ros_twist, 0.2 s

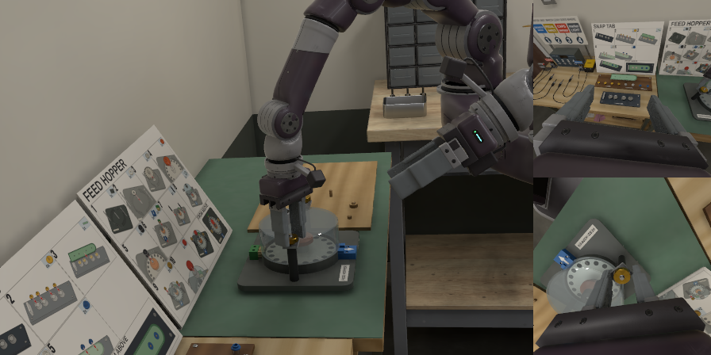R 486 -34 112, 1 0 -100, 79 62 1, 37. L 400 350 338, 85 -15 -50, -29 -93 -23, 94. Base. Camera 699 1215 678, -13 -93 -33, -98 18 -10

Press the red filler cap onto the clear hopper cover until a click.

right_twist: {linear: {x: 0.000, y: 0.000, z: 0.000}, angular: {x: 0.00, y: 0.00, z: 0.00}}
right_gripper: {position: 0.037}
left_twist: {linear: {x: 0.000, y: 0.000, z: 0.000}, angular: {x: 0.00, y: 0.00, z: 0.00}}
left_gripper: {position: 0.094}
cmd_vel: {linear: {x: 0.000, y: 0.000}, angular: {z: 0.00}}
